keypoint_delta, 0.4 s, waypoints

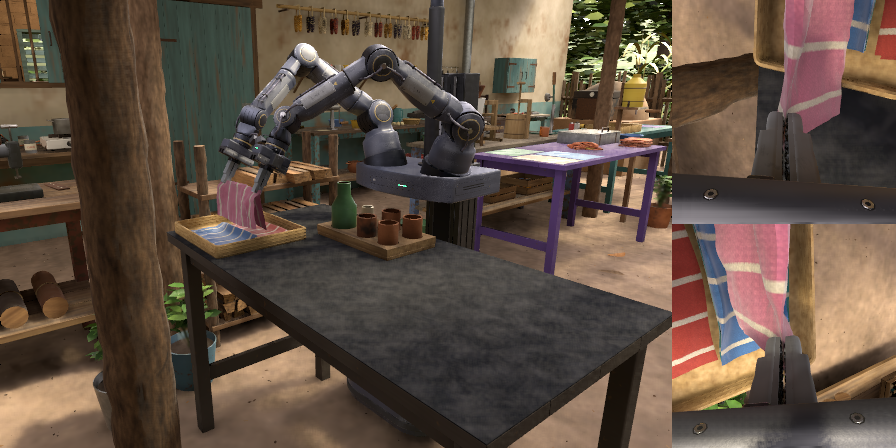R -358 294 1568, -40 86 -31, -68 -50 -53, 2. L -232 293 1405, -40 86 -31, 68 50 53, 2. Base. Camera 480, 0 27 96, 100 1 0

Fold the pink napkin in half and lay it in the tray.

R501499499497499498503503502 L501500499497498497503502502 B468429499
